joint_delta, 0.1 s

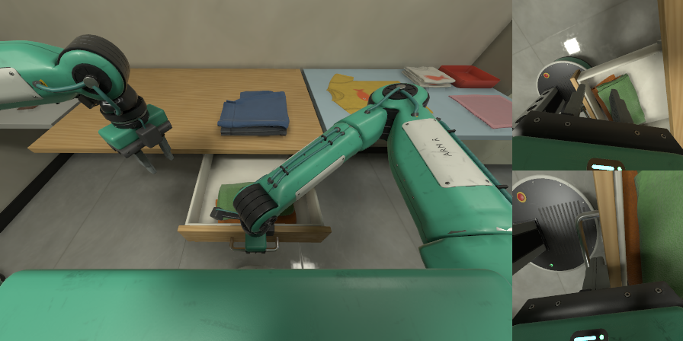R joints 92 11 -107 135 79 -77 35, 280 3 731, 0 1 -100, 100 1 0, 0. L joints 124 58 -106 131 -68 88 -51, 405 237 931, -1 0 -100, 85 -53 -1, 42. Torso joints 461. Base. Head 0 52. Camera 128 1 1246, 62 0 -79, 0 -100 0

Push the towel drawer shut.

R508521499473501502454505 L499499500498500500499500 B500500500
